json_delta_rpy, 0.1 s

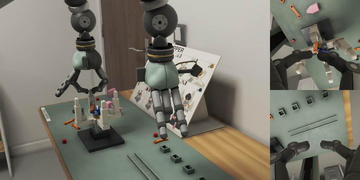R 502 -287 181, 1 0 -100, -26 -97 0, 20, tips 0 -20 129, 23 101 131, 0 18 130, -23 102 129. L 421 37 164, 1 0 -100, 91 -41 0, 8, tips 0 14 129, 23 -103 129, 0 -12 131, -23 -100 132. Base. Camera 172 -856 479, 40 86 -32, 90 -43 -4

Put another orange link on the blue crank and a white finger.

{"right": {"position": {"x": -0.1, "y": -0.3, "z": -0.1}, "grip": 0.15}, "left": {"position": {"x": -5.8, "y": 13.8, "z": 2.5}, "rotation": {"roll": 0.0, "pitch": 0.0, "yaw": 5.6}, "grip": 0.15, "thumb": {"thumb_x": 0.0, "thumb_y": 1.5, "thumb_z": 0.0}, "middle": {"middle_x": 0.0, "middle_y": -1.2, "middle_z": 0.0}}}
